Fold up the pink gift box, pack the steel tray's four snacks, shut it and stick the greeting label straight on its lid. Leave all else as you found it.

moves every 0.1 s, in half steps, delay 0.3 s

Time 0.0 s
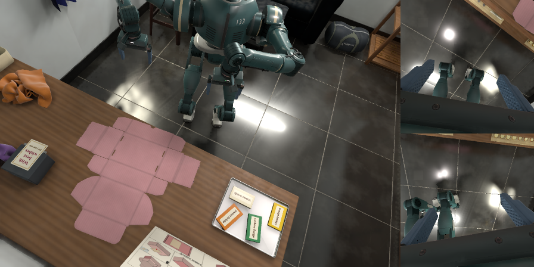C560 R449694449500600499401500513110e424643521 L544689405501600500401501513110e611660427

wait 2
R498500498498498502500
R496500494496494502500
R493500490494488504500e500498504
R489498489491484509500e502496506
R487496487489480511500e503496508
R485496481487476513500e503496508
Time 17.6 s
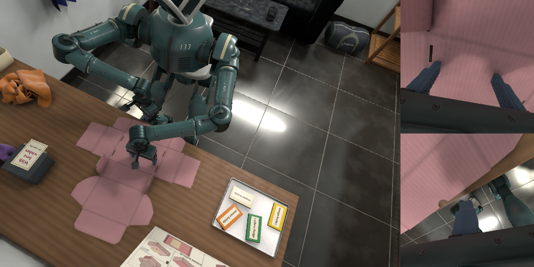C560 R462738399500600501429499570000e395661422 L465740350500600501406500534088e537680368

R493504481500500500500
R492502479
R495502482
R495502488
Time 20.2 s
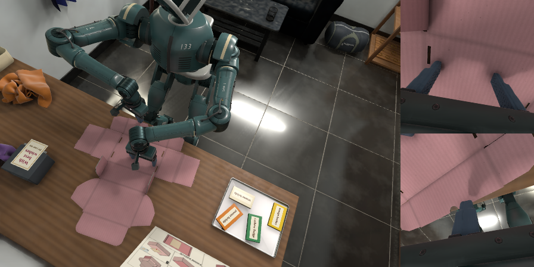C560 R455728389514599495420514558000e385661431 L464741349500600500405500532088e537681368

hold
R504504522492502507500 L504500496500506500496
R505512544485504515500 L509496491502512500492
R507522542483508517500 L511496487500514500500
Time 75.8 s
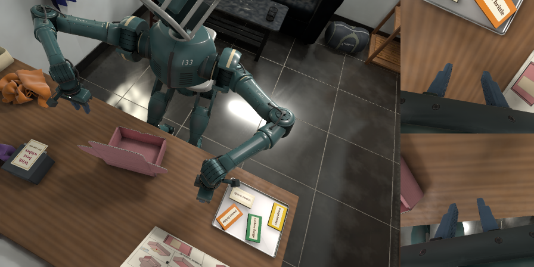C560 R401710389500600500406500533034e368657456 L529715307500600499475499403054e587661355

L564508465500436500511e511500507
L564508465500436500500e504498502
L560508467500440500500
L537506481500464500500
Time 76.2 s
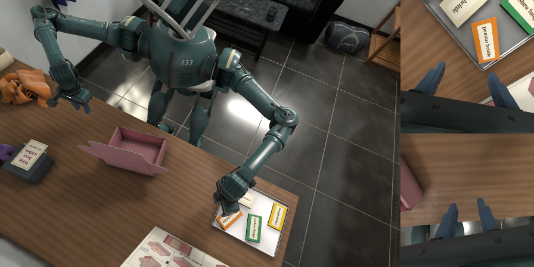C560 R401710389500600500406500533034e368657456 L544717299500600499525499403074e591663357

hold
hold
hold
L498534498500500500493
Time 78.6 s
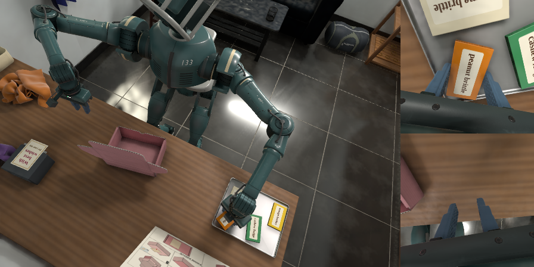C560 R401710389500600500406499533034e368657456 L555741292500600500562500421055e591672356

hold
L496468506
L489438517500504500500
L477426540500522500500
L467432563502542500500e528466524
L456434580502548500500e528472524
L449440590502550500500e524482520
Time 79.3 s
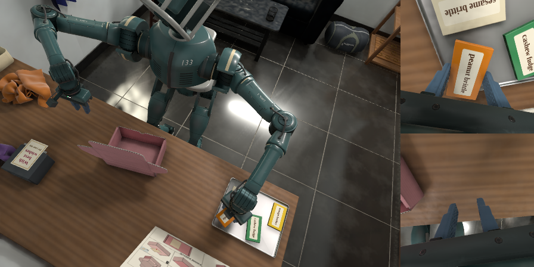C560 R401710389500600500406499533034e368657456 L553732295500600500559500419055e592669357

L445448590502550500500e515482515
L440456587502552500500
L432466581502558500500
L425476576502564500500
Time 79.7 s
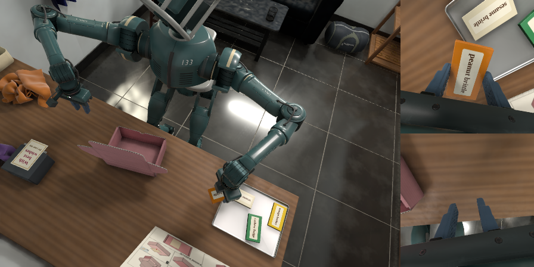C560 R401710389500600500406499533034e368657456 L543718313500600499526499403055e599664362

L421486570502568500500
L415494567502572500500e454482473
L411498565500572500500e446482470
L410500563500570502500e437486469
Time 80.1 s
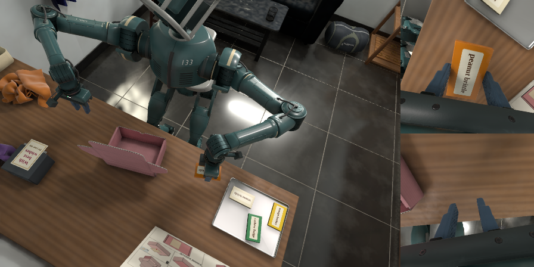C560 R401710389500600500406499533034e368657456 L528711330501600499480499402055e597660362

L410502561502572502500e429488469
L410502555502572500500e422490470
L409504547500570500500e414494472
L407508537500570502500e410498477
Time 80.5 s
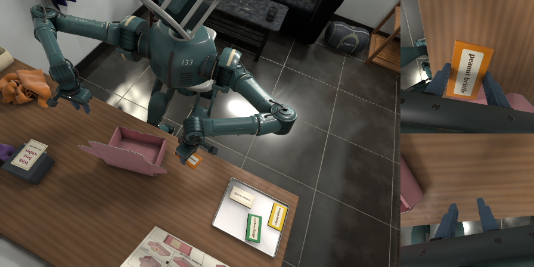C560 R401710389500600500406499533034e368657456 L509711344500600500432500427055e585657355

L401510523500570502500
L401514511500570500500
L398516504498570500500
L404516497498566502500
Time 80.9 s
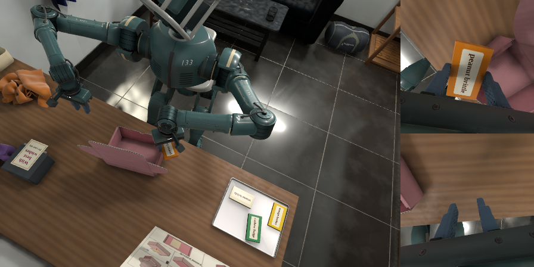C560 R401710389499600500406499533034e368657456 L488712353500600500403500474055e566655349

L442510496500540502500
L482504497
hold
L502500498498500500500
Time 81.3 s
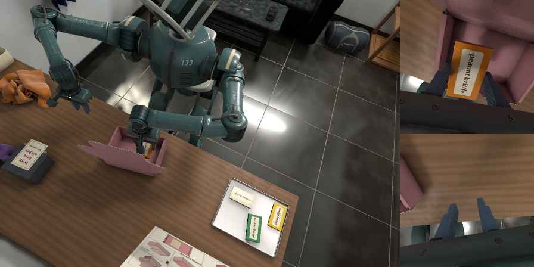C560 R400710389500600500406499533034e368657456 L467715354501600500403500523055e544658347

hold
L500504500
L502532500
L504566498
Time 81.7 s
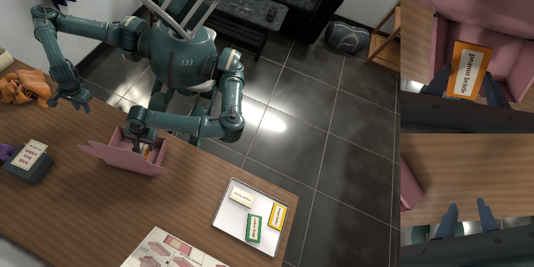C560 R401710389500600500406499533034e368657456 L467716354500600500403500526055e542659347

L504584498
L502586500e494536496
L500574502
L500556500500500500515
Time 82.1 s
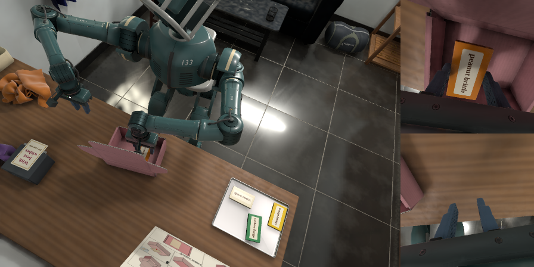C560 R401710389500600500406499533034e368657456 L467726353500600500403500525055e542663347

L502530500500500500510
L502510500
hold
hold
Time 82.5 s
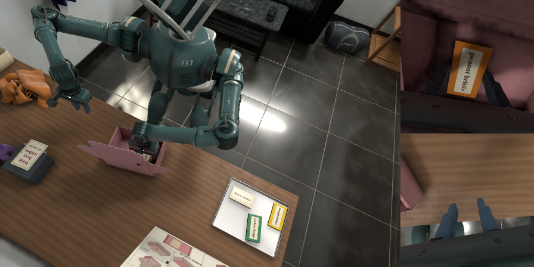C560 R401710389500600500406500533034e368657456 L467740353500600500403500525063e540670346

hold
L498458500
L500418500
L508410499
L518420499500496500505
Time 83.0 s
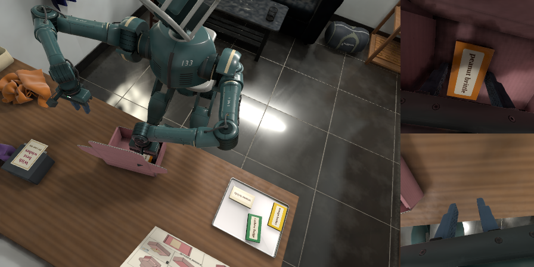C560 R401710389500600500406499533034e368657456 L468740353501600500403500525065e540671346

L536438497502484500500
L558454498502470500500
L582474494500454500500
L600490491500444500503e599486509
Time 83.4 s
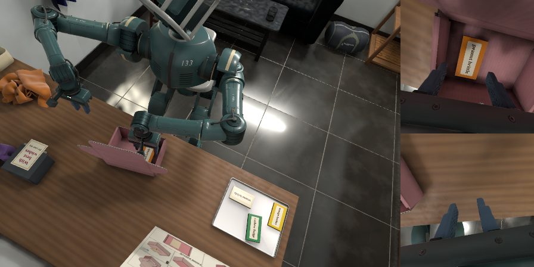C560 R401710389500600500406500533034e368657456 L470721353500600500403500523070e544662346

L609500486502440500500e609494516
L613504481502442500503e612504526
L614508471500448498500e611512534
L611506460500456498500e603512540
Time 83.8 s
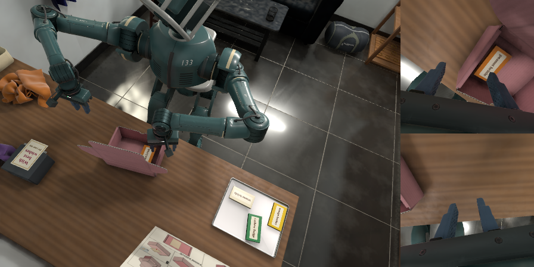C560 R401710389500600500406500533034e368657456 L489716352499600500401499486073e562658348

L609504450502464498500
L606504442500470498503
L604504438500470498500
L603502436500470500500
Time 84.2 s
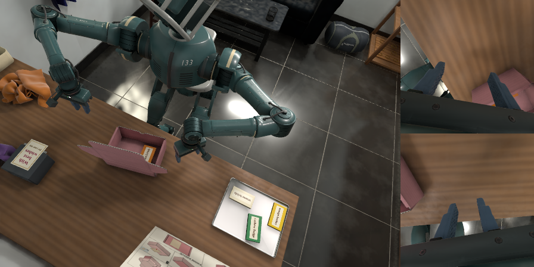C560 R401710389500600500406500533034e368657456 L514717344500600500413500450076e586660355

L602504436500470500500
L603504434500470498503
L601504434500470498500
L602502436498470498500e522506522
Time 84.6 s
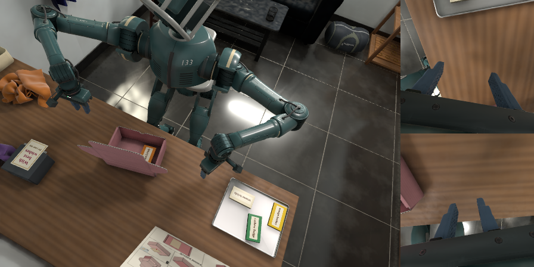C560 R401710389500600500406500533034e368657456 L537718331499600500427500432079e602665365

L603502436498470498500e515502517
L596502441500472498500e509500511
L557504464500482498500
L517500487498494500505
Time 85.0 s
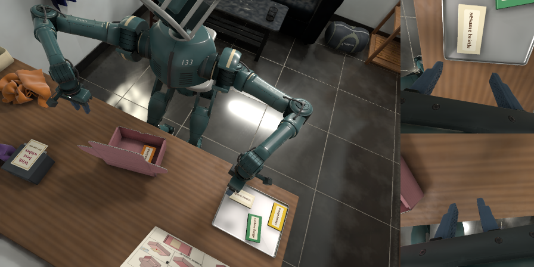C560 R401710389500600500406499533034e368657456 L560719317500600500445500417082e609668372

hold
hold
L500500500500500498497
hold
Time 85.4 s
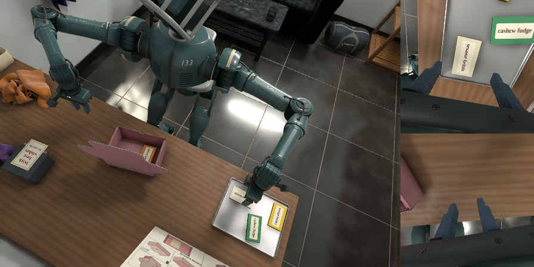C560 R401710389500600500406500533034e368657456 L570719310500600500454500411087e611668373

hold
hold
L498534502500500500492
L496568504500498500489
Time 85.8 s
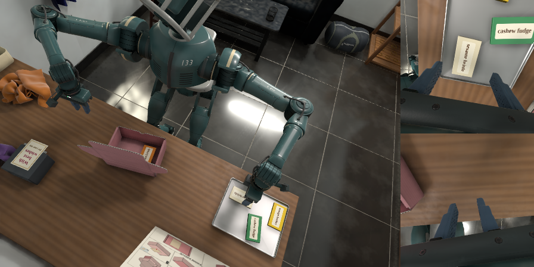C560 R401710389500600500406499533034e368657456 L570719310500600500454500411084e611668373

L498576504
L498566504
L500556502
L500548500
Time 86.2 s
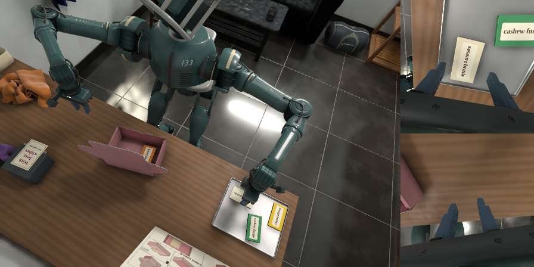C560 R401710389500600500406499533034e368657456 L570729311501600500455500411073e611670373

L500528500
hold
hold
L500498500500500500476
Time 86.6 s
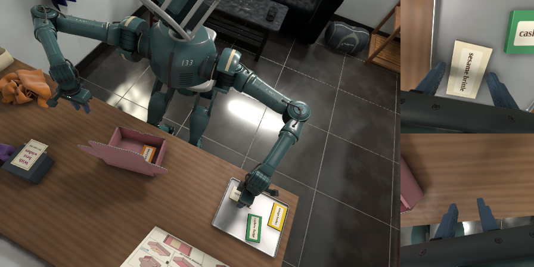C560 R401710389500600500406499533034e368657456 L570740311500600500455501411073e610673373

hold
hold
L500500500
hold
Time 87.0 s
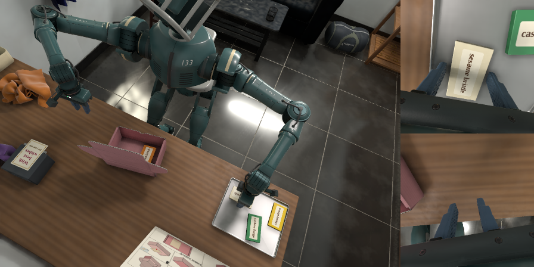C560 R401710389500600500406499533034e368657456 L570741311500600500455500411066e610673373

hold
L500500500500500500492
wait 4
L490470505
L477440514500502500500
L450436528500512500500
L425448542500522502500e491478493
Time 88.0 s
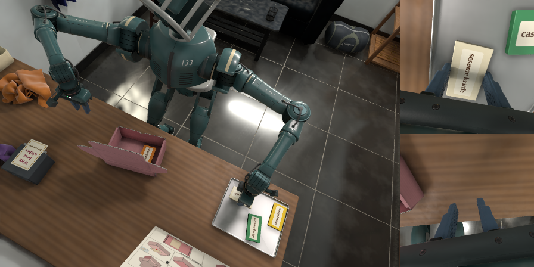C560 R401710389500600500406499533034e368657456 L570740311500600500455500411055e610673373

L406456553500528502500e483476483
L396462560502528500500e474480474
L394468560502526500500
L394468558500526500500
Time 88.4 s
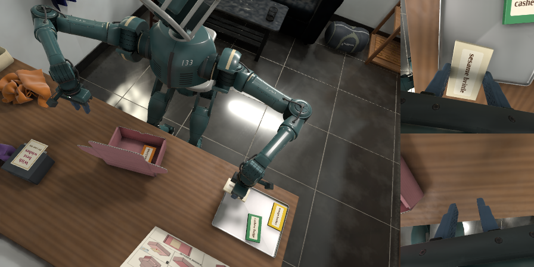C560 R401710389500600500406499533034e368657456 L559728317500600500447500415055e610670373

L394468558500528502500
L396470560502528502500
L396470560502526502500
L396470560500526502500e423466460
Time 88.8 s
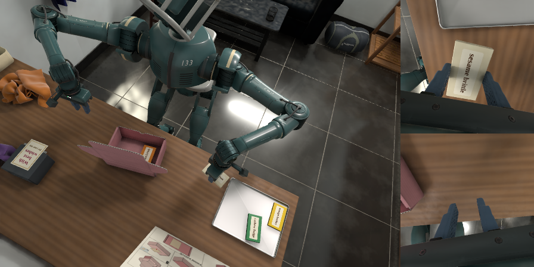C560 R401710389500600500406499533034e368657456 L537720330501600499431500428055e603665366

L396472556500526500500e413464462
L394476552500528500500e405470465
L391484544500534502500e397480470
L388492536500538502500e392488476
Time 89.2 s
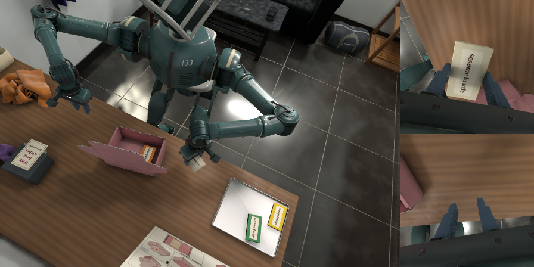C560 R401710389499600500406499533034e368657456 L514714343500600500417500444055e587659356

L386504529500542500500e384496483
L383512519500546500500e383502491
L381516513500550502500
L380518511500550502500
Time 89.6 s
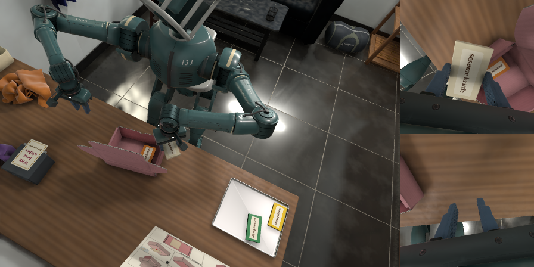C560 R401710389499600500406499533034e368657456 L490710353500600500406500467055e564654349

L380520511498550502500
L388518510498546502500
L432512505498528502500
L480504500
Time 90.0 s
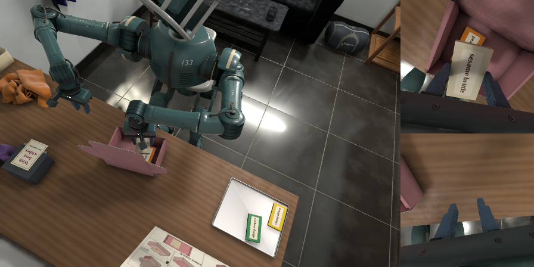C560 R401710389499600500406499533034e368657456 L463713357501600501400501503055e537656349

hold
L502498498500500500500
L500500498
hold
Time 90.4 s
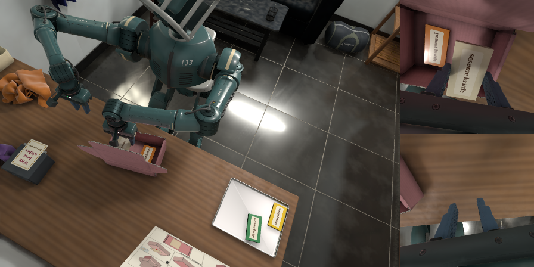C560 R400710389500600500406499533034e368657456 L448716359500600500403500525055e523660352

hold
L500500500
L500518498
L500550496
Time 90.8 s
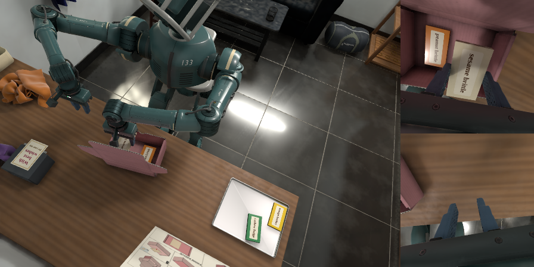C560 R401710389500600500406499533034e368657456 L448716358500600500403500525055e523660352

L500576496
L500588498
L500582500
L500566500
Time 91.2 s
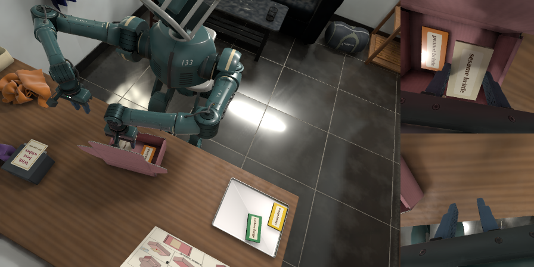C560 R401710389500600500406499533034e368657456 L448723358500600500403500525055e523662352

L502544500500500500514
L502518500500500500510
L500502500
hold
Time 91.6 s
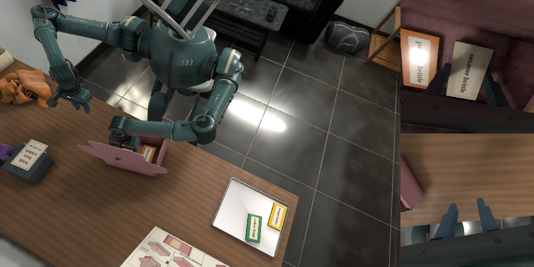C560 R401710389500600500406499533034e368657456 L448740358500600500403500525055e521671351

hold
hold
L500458500
L502418500
L508406497
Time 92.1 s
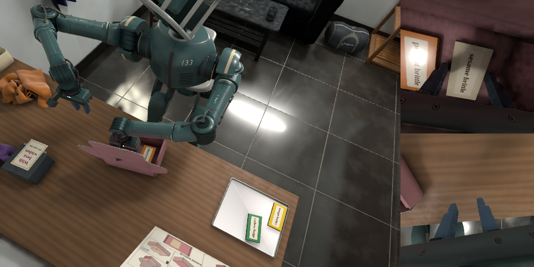C560 R401710389500600500406499533034e368657456 L448741358500600500403500525065e521673351

L518418497500496500504e524452498
L538432495500480500500e542456493
L562446491502460500500e557460490
L585462488502442500500e583470486
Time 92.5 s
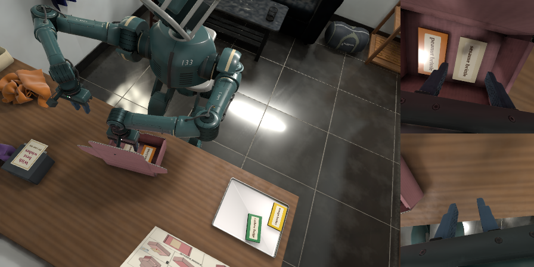C560 R401710389500600500406500533034e368657456 L449724358500600500403500525065e523665351

L603476484500430500500e601478486
L613484481500426500500e612480494
L617490477502424500500
L618492471502424500505
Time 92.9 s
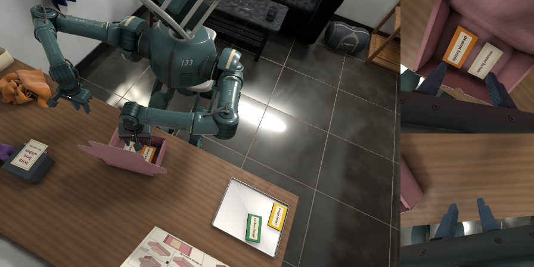C560 R401710389500600500406500533034e368657456 L465714355500600500400500490069e537657349

L618494463502424498504
L613498453502426498500
L610500446502426500500
L610500440502426500500e593506537
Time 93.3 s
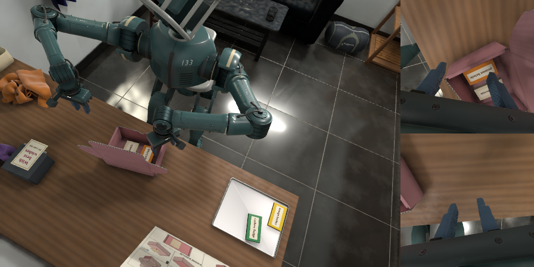C560 R401710389500600500406500533034e368657456 L490711350499600499422499437074e562654349

L610500438500426498503
L607500436500426498500
L605502434500426498505
L603502432500428498500
